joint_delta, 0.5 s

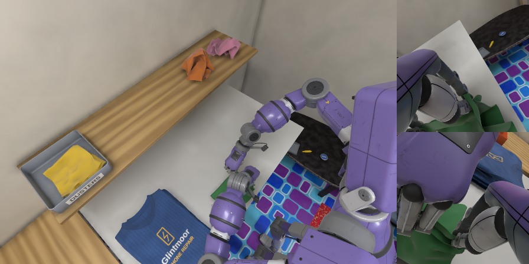R joints 120 34 -122 103 115 -31 -38, 432 -27 889, -5 -3 -100, 5 100 -3, 0, tips 17 40 125, 22 51 126, 4 47 125, -13 47 122. L joints 71 37 -69 120 71 -61 -16, 343 -27 890, -5 -6 -100, -3 100 -6, 0, tips 16 -44 122, 21 -58 126, 2 -54 125, -13 -50 122. Torso joints 450. Base. Camera 304 392 1826, 36 -42 -83, -76 -65 0

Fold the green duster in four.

R500466500487490506530500t505545472i497473485m501488493r500500500 L491533509507523512470500t505464478i498528486m503512493r500500500 B500500500
